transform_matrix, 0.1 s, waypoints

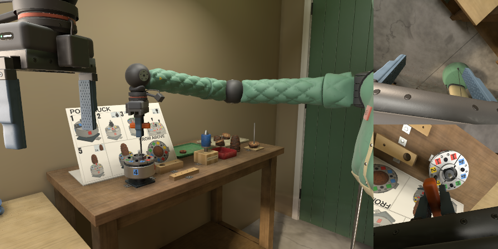R 885 7 174, 0 0 -100, -20 98 0, 15. L 705 566 295, 0 0 -100, 0 -100 0, 110. Base. Camera 447 827 350, 30 -94 -16, -95 -30 -1
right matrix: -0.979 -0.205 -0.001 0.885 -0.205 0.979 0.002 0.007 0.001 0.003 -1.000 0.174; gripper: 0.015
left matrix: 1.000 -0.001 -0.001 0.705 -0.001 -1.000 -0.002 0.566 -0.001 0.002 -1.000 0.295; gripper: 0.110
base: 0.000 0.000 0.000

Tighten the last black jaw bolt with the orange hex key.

right matrix: -0.875 0.485 -0.002 0.885 0.485 0.875 0.006 0.007 0.005 0.004 -1.000 0.174; gripper: 0.006
left matrix: 1.000 0.000 0.000 0.705 0.000 -1.000 -0.001 0.566 0.000 0.001 -1.000 0.295
